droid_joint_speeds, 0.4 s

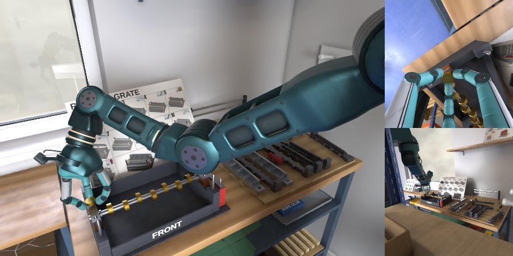R joints -56 47 63 39 -99 109, 325 490 109, 1 0 -100, 73 -68 1, 25, tips 0 -22 152, 16 9 151, -19 11 151. Torso joints 660. Base. Camera -205 324 562, 87 -15 -46, -18 -98 -1

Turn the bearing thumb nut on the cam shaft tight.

[-0.01, 0.33, -0.69, -0.03, -0.38, -1.04, 0.87, 0.000, 0.009, -0.003, -0.012, -0.005, -0.003, 0.011, -0.006, -0.003, 0.000, 0.000, 0.000, 0.000]
